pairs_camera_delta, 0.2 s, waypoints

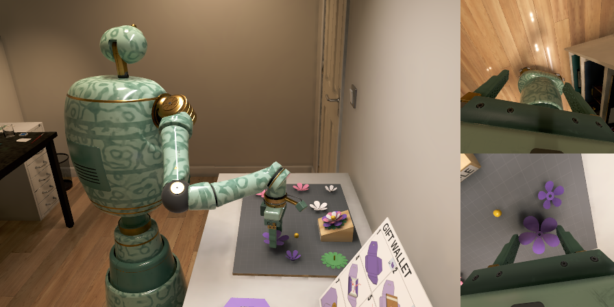R 145 260 1229, 6 91 40, -31 40 -86, 74. L -253 123 1907, 5 92 40, 82 19 -54, 110. Base. Camera 1611, -5 -92 -40

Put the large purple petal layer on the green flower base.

R: position x=+46 y=-2 z=-21 rotation rx=+0.1 ry=+1.4 rz=+0.6 grip=-1 | L: position x=+0 y=+0 z=+0 | base forward=+0 left=+0 turn_left=+0.0
